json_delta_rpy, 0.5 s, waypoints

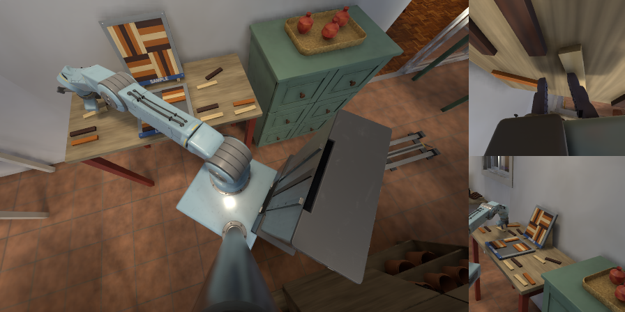R 864 -9 37, 44 2 -90, -66 69 -31, 30. Camera -33 135 685, 17 -32 -93, -88 -48 0

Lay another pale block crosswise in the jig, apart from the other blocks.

{"arm": {"position": {"x": -29.7, "y": 4.5, "z": -4.0}, "rotation": {"roll": -0.7, "pitch": 9.5, "yaw": 0.0}, "grip": 0.42}}
